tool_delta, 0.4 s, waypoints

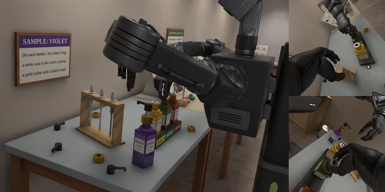R 109 278 1149, 4 100 -3, -43 -1 -90, 21, tips 14 22 104, 20 56 106, 5 56 105, -8 35 49, -18 34 44. L -30 216 994, 0 100 0, -1 0 -100, 37, tips 12 -15 104, 20 -64 106, 6 -64 105, -9 -34 55, -18 -33 50. Base. Camera 1249, 2 24 97, 100 -9 0

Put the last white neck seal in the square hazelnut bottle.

R500500503500500500504t500498500i500502500m500502500r500500500l500500500 L500500500500500500499t500500500i500500500r500500500l500500500 B500500500
